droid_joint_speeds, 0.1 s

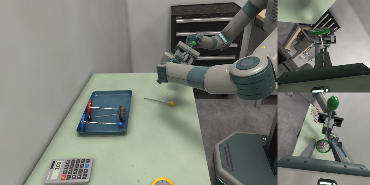R joints 26 23 -48 113 -121 37 -52, 547 117 118, 32 92 -24, 85 -17 50, 67. L joints 61 52 -83 96 -20 60 51, 509 107 182, -27 -95 -13, 84 -30 46, 4. Torso joints 777. Camera 508 1147 609, 20 -83 -52, -98 -19 -7

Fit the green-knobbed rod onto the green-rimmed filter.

[0.00, 0.00, 0.00, 0.00, 0.00, 0.00, 0.00, 0.56, 0.44, -0.47, -0.27, -0.55, -0.26, 0.88, 0.42, 1.00, 0.000]
